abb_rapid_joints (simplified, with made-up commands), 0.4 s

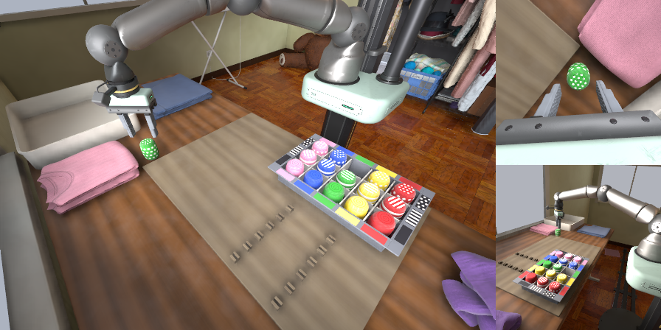R joints 29 69 37 45 -36 75 -48, 724 -198 90, 0 0 -100, 70 -71 0, 55. Torso joints 504. Camera 862 387 450, -49 -53 -69, -73 69 -1
MoveAbsJ [29.1,69.2,37.4,44.5,-36.2,74.6,-47.6], v10, fine, tool0;
g_MoveTo 54.9;
Set_torso [504.0];

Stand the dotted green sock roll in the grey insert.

MoveAbsJ [29.0,70.4,36.9,44.9,-36.3,73.0,-47.4], v40, fine, tool0;
